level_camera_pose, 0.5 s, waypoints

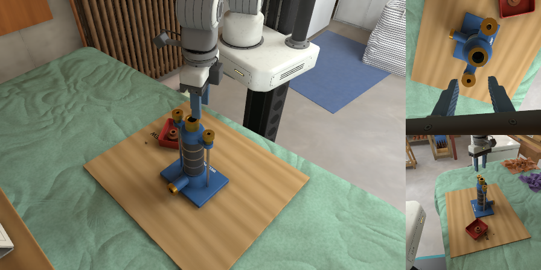R -5 434 524, 0 100 0, 33 0 94, 42. Camera 1538, 0 71 70, 100 0 0
R499609381500600500533500594042

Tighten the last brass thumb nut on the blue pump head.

R504624376500600500500500600042
